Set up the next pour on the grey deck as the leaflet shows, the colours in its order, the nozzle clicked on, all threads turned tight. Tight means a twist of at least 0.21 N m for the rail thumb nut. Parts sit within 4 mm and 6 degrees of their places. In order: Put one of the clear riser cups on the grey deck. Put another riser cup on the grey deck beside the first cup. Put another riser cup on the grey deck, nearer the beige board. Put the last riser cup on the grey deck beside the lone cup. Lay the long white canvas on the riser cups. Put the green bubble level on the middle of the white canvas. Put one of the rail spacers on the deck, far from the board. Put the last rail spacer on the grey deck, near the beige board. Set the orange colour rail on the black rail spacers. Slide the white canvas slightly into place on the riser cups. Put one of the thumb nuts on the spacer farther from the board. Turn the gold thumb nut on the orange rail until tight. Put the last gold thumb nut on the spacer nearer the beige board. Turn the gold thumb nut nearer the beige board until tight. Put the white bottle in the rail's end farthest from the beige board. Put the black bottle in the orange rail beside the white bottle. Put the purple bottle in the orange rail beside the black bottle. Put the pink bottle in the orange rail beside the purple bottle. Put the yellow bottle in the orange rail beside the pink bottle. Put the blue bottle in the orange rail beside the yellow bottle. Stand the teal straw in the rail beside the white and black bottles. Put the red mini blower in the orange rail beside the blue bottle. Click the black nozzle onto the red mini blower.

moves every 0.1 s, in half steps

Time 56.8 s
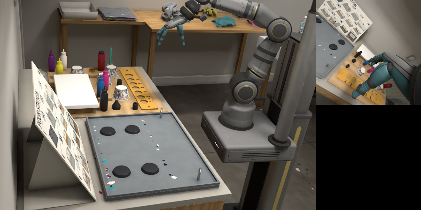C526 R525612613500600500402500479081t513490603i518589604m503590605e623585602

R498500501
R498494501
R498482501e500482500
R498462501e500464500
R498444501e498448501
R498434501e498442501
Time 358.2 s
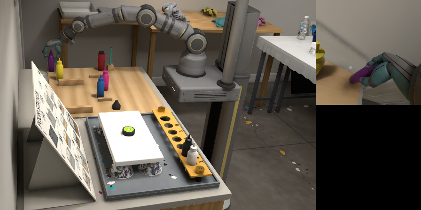C526 R389666677488599500401488499025t513520604i518558605m503558605e497605683

R500470500m501493498
R500438500
R504400499
R508374493500498500500
R523364476500496500500
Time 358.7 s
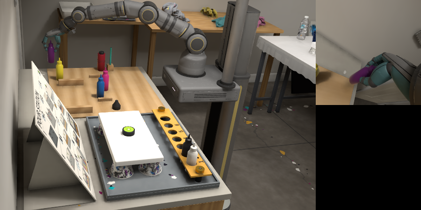C526 R390652676488599500401488498025t513521604i518558605m504558605e499601683

R541372456500492500500
R562396433500488500500
R580426415500486500500
R591456399500484500500
R599480392500482500500
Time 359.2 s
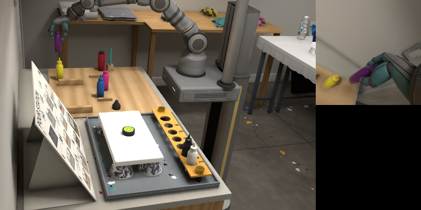C526 R403635662487599499401487490025t513521604i518558605m504558605e510586680

R602494389499480498500
R602502389499480498500
R602502389499480498500
R602504389499482498500
R602504387499482498500
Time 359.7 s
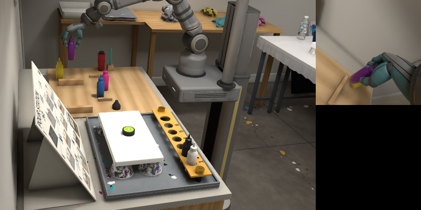C526 R422635640488599498403487478025t513521604i518558605m504558605e524575675

R602504387499482498500
R602504389499482498500
R602502389500482500500
R603502391500480500500
R603504391500480500500
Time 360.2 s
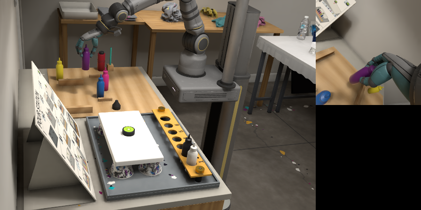C526 R442636618488599496407487466025t513521604i518558605m504558605e535571671

R603504391499482498500
R603504391499482498500
R603504391499482498500
R604504392500482500500
R606504392500482500500
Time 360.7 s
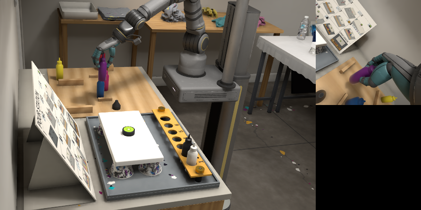C526 R463637597489599494412488455025t513521604i518558605m504558605e541570668

R606502394500482500500
R606502394499482498500
R606502394499480498500
R606504394499480498500
R606504394500480500500
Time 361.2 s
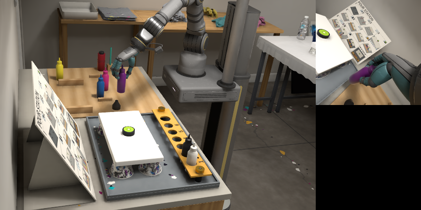C526 R483638576490599493418488444025t513521604i518558605m504558605e545571662

R607504395500482500500
R607504395500482500500
R608504397500482500500
R607502395498482501500
R607502395498480501500
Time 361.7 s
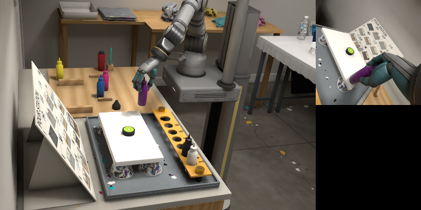C526 R504639555491599493425488435025t513521604i518558605m504558605e548576652

R607502395497480499500t501520494m500492497
R608504397499480498500
R608504397499482498500
R608504397498482501500
R606508398498482501500
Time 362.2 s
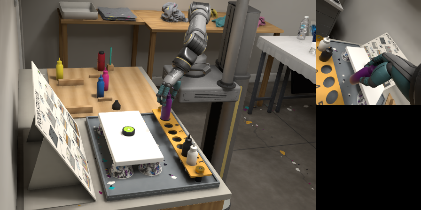C526 R526639534492599492434488426025t512520604i518558605m503557605e551586639

R598528405498482501500
R584552419497484499500
R558572445
R531576470497494499500
R511556489
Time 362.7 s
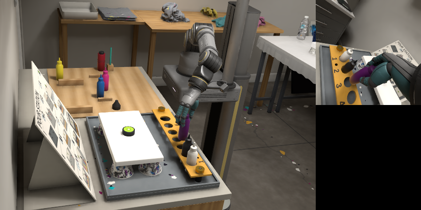C526 R539650521493599490440488421025t512520604i518558605m503557605e556604628

hold
R498510501
hold
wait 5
R497496503
hold
